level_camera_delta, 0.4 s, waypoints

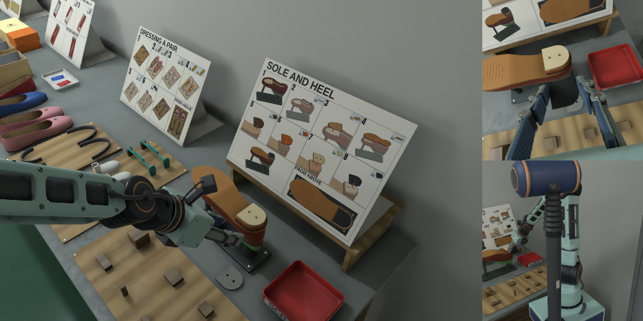R -38 608 480, 46 77 43, 69 0 -73, 51. Base. Camera 797, 0 66 75, 100 1 0

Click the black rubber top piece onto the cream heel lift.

R516487518500500500491 B500500500
